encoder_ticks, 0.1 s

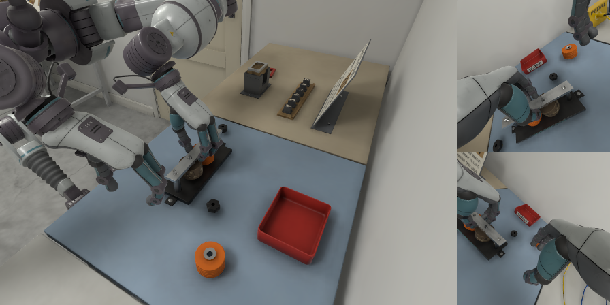R joints 124 61 -69 121 73 -80 45, 703 -206 989, 0 0 -100, 96 27 0, 67, tips 21 14 153, 34 102 155, 9 102 155. L joints 139 35 -95 120 62 -84 88, 703 -1 926, 3 0 -100, -100 -1 -3, 24, tips 22 -36 153, 33 -80 155, 9 -80 154. Torso joints 271. Base. Camera 1019 -399 1373, -36 65 -67, 87 49 0
3457,2737,1266,3427,2875,1137,2556,67,21,14,153,34,102,155,9,102,155,3635,2444,962,3415,2748,1092,3055,24,22,-36,153,33,-80,155,9,-80,154,271,0,0,2048

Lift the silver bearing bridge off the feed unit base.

3457,2737,1266,3427,2875,1137,2557,67,21,14,153,34,102,155,9,102,155,3638,2444,966,3414,2755,1089,3051,9,23,-49,150,33,-75,154,9,-74,152,271,0,0,2048
